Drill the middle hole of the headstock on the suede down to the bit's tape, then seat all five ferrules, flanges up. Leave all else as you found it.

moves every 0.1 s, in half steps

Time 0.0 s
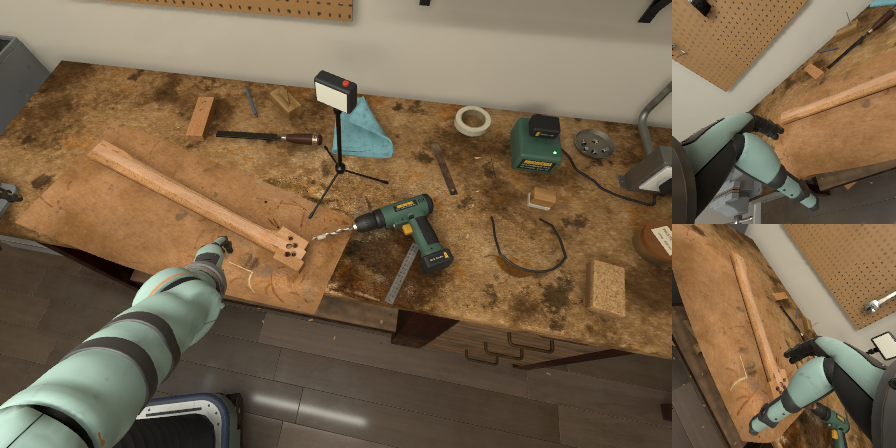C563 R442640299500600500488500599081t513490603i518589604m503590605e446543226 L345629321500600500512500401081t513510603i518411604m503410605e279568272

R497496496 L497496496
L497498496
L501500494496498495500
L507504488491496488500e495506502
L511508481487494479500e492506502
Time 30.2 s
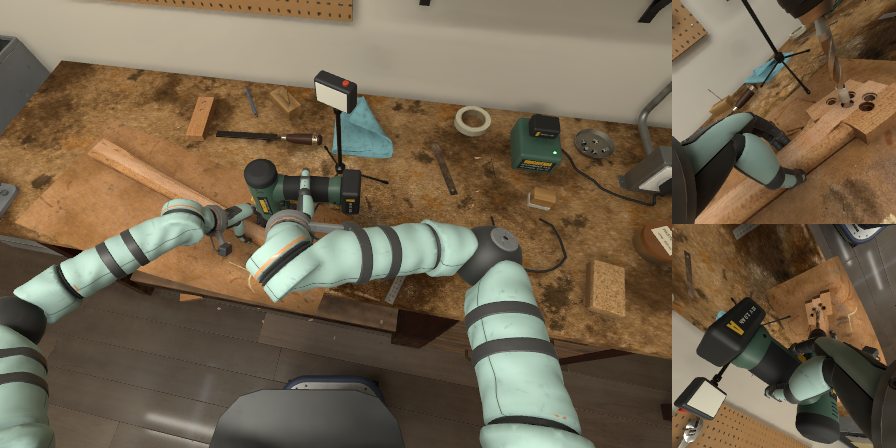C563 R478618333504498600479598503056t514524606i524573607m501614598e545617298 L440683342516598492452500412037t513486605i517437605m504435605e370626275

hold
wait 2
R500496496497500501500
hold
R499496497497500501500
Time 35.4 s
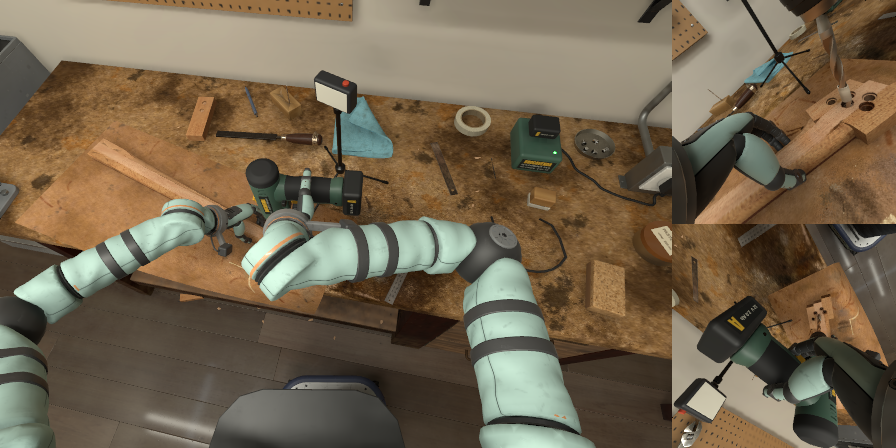C563 R478618333505499600483599502045t516523606i524572607m503589607e544615299 L440683342516598492452500412037t513486604i518437605m503435605e370626275

Rm499472502
Rm500468497
Ri494466493m501469494
Rt506541480i494467493m501470492
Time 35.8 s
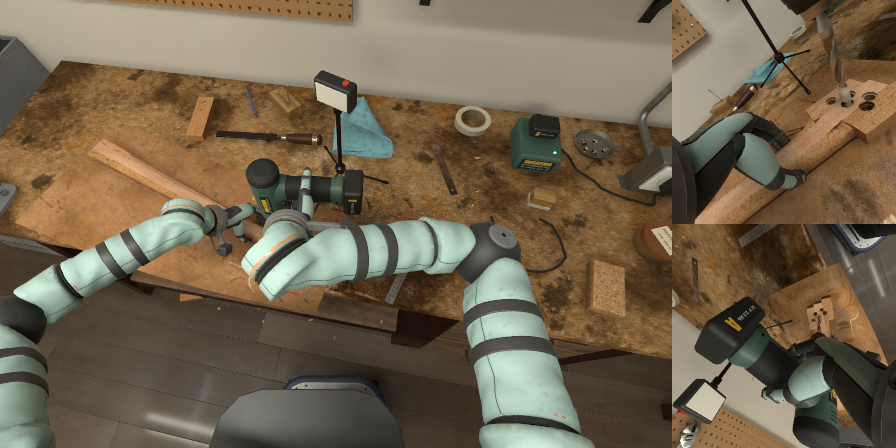C563 R478619333505499600484599501039t517520607i525569607m503574607e544616299 L440683342516598492452500412038t513486604i518437605m503435605e369626275

Ri494469494m501470492 Lt501491499i500505499m501503500
Ri494471494m501471491
Rm501471491 Lt500489499i500507500
Lt500488498i500507499m500504499
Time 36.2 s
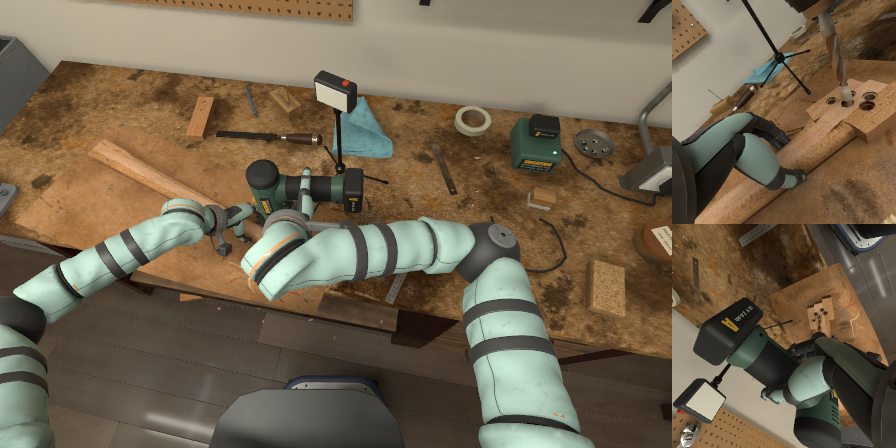C563 R478619333505499600484599502038t516520607i525569608m502573606e544616299 L440683342516598492452500412037t513486604i518437605m504435605e369626275

Lt500487498i500508499
hold
hold
hold
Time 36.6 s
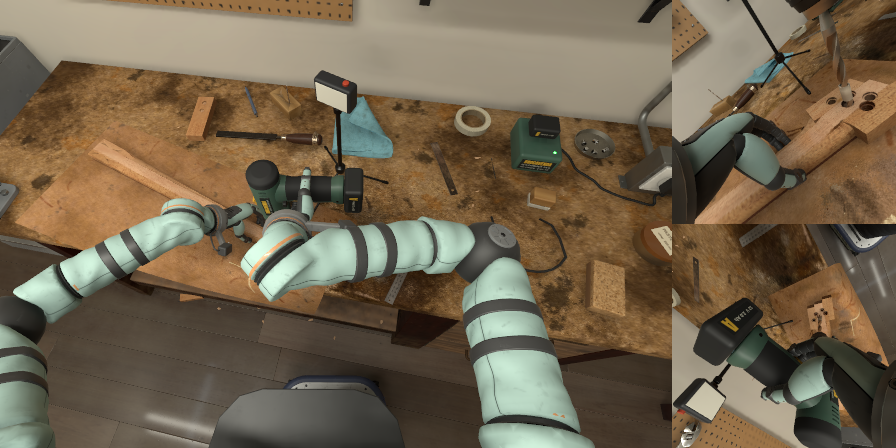C563 R478619333505499600484599502038t516520607i525569608m502573606e544616299 L440683342516598492452500412037t513486604i518437605m503435605e369626275

hold
hold
hold
hold
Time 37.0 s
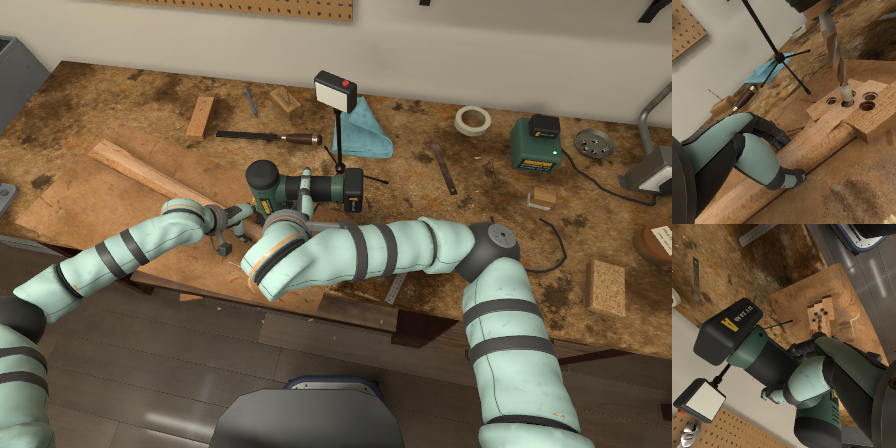C563 R478618333505499600484599502038t516520607i525569608m502573606e544616299 L440683342516598492452500412037t513486604i518437605m503435605e369626275

hold
hold
hold
hold
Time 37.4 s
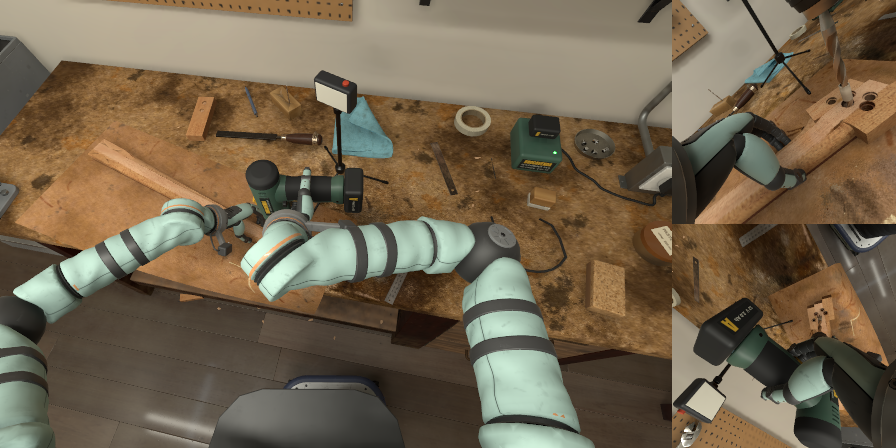C563 R478619333505499600484599502038t516520607i525569608m502573606e544616299 L440683342516598492452500412037t513486604i518437605m503435605e369626275

hold
hold
hold
hold
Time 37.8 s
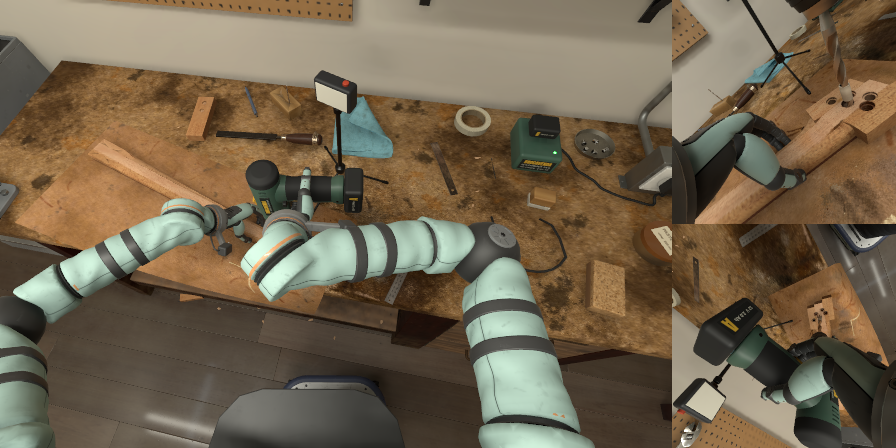C563 R478619333505499600484599502038t516520607i525569608m502573606e544616299 L440683342516598492452500412037t513486604i518437605m503435605e369626275

hold
R502496497497498501500
R500498496
R500498496497500501500
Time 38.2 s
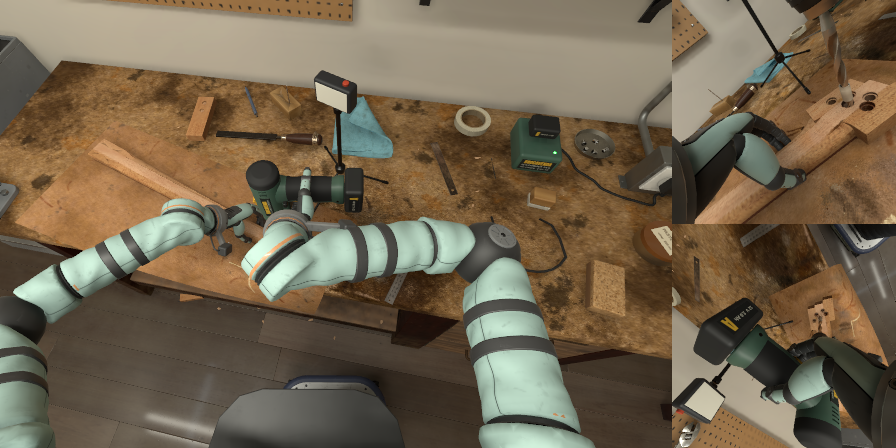C563 R478619333504499600485599502038t517520607i525568608m502572606e544616299 L440683342516598492452500412036t513486604i518437605m503435605e369626275

R499498497498500499500
R497498496498500499500 Lt501490499i499506499m500503500
Lt501493499i499504499m500502500
R500498496497500501500
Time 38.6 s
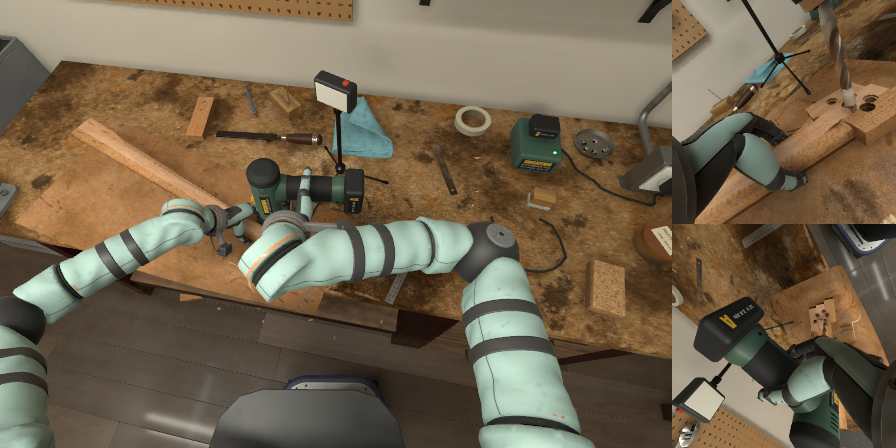C563 R477619333505499600486599502037t520517607i524566607m502568606e544615299 L440683342516598492452500412041t513488604i518435605m503434606e369626275

Ri495473493
Ri495472493m502476492 Lt501488499i500507499
Rt500545480i494471492m502476491
Ri494470492m502475491 Lt501487498i500508499m500504499
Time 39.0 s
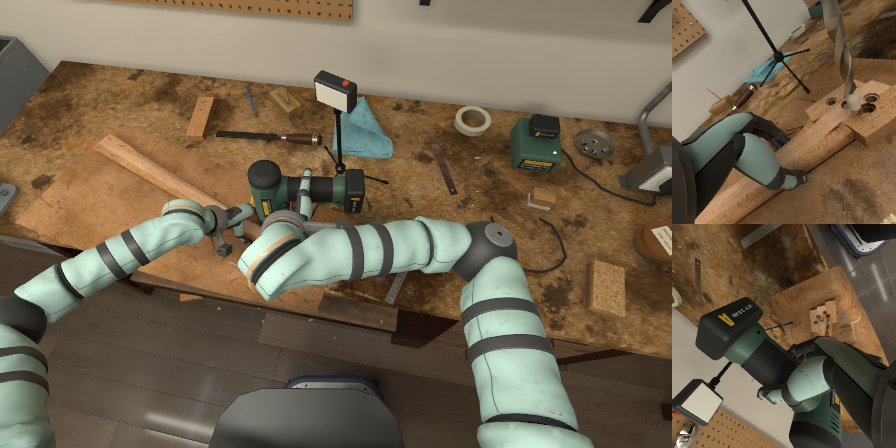C563 R477620333505499600487599501037t520517607i523566607m501567605e544615299 L440684342516598491452500412039t513487605i518436605m503434606e369626275

Rm502475490
Rm502475491 Lt501485498i500509499m500505499
R502494497498500499500
Lt501483497i499511498m500506499
